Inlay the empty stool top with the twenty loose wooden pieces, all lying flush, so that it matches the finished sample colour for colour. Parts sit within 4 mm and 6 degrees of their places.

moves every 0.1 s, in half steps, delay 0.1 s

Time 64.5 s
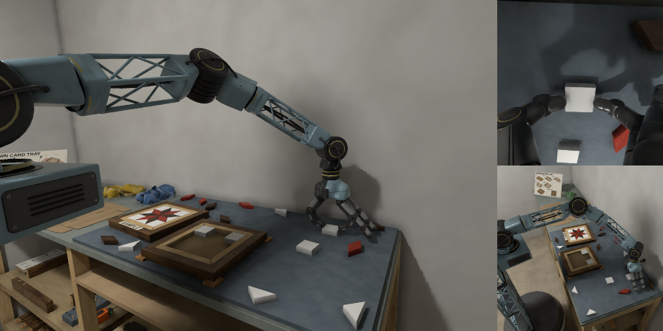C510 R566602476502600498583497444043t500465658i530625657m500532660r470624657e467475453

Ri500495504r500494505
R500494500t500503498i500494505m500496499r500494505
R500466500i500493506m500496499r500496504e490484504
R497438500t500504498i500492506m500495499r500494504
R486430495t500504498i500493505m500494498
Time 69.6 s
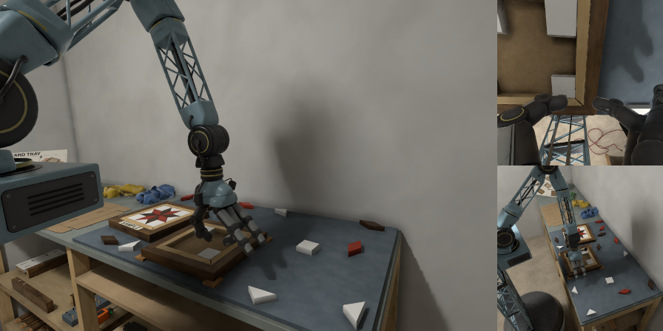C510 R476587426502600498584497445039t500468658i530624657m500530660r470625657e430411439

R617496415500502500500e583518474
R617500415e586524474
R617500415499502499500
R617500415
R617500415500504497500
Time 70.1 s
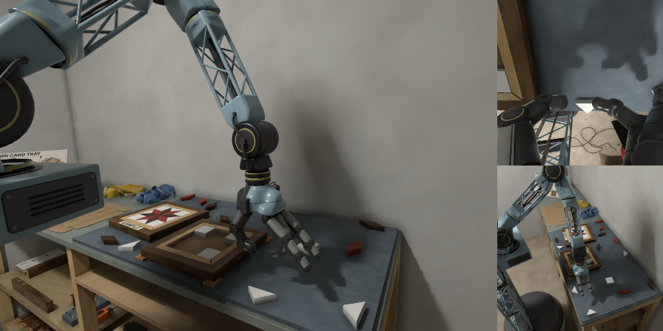C510 R505586404502600498583497444039t500468658i530624657m500530660r470625657e450416433

R618502414500504497500e580538468
R617504415
R611518418497502497500
R605534421
R585538437500502497500
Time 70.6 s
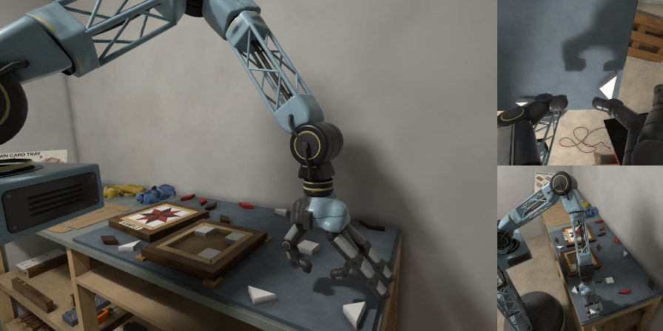C510 R535589382502600497582496443039t500468658i530624657m500530660r470625657e472426424

R558532459e550542476
R529518481
hold
hold
hold
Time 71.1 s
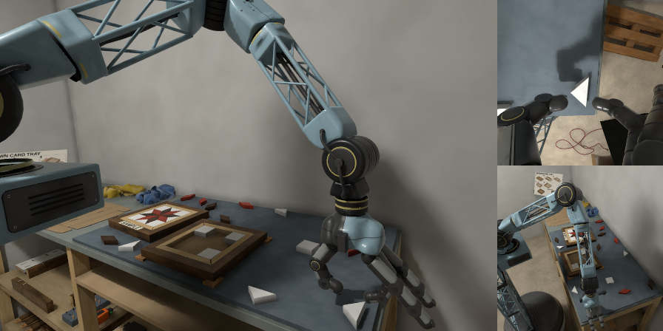C510 R546594375503600497581496442039t500468658i530624657m500530660r470625657e483436419

R499500501
hold
R500504500
R500516500
R500528500
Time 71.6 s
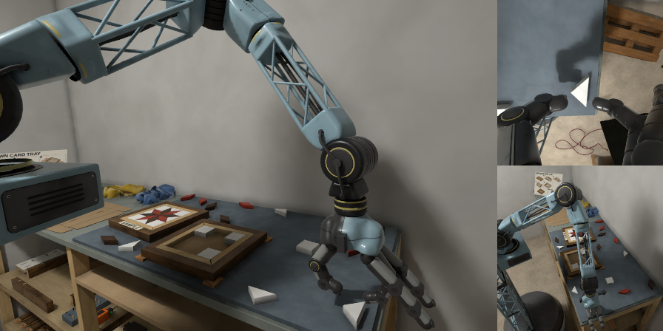C510 R546595374503600497581496442039t500468658i530624657m500530660r470625657e483436419

R500534500500502500500
R499528499t500502500m500497500
R499518499t500505500m500495500
R500508500m500495500
Rt500504500m500495500
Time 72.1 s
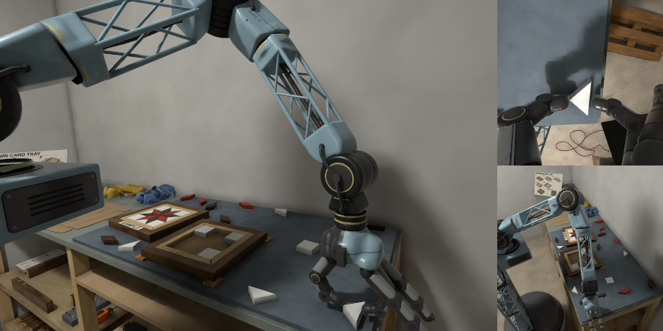C510 R546602374503600497581496441034t500470658i530624657m500527660r470625657e487440418

Rt500503500m500495500
Rt500503500m500495500
Rt500499499i500499501m500497499r500499501
Rt500501498i500494505m500496497r500494505
Ri500493506r500493506
R500492500t500504499i500492506m500494498r500492506
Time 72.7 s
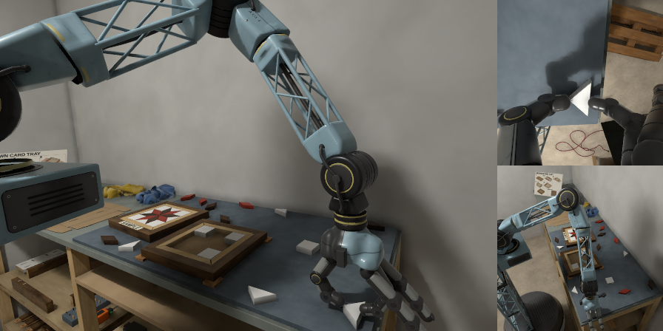C510 R546602375503600497581496441028t500472658i530623658m500523660r470623658e487440418

R500460500t500505499i500492506m500494498r500492506
R497434503i500492506r500492506
R486432512i500492505r500492505e458454515
R472448526t500504498i500492505r500492505e454462525
R450466552499498501500i500492505r500492505e443462534
